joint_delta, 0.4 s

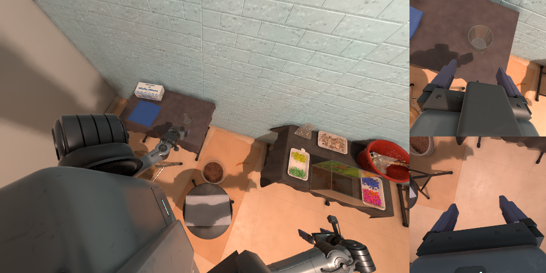R joints 18 3 16 78 6 -93 95, 533 -377 223, 7 2 -100, 89 -46 5, 94. L joints -39 -4 16 107 19 -33 21, 242 462 139, 43 49 -76, 75 -66 0, 94. Torso joints 372. Base. Camera 188 48 997, 18 31 -93, 86 -51 0

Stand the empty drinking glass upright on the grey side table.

done
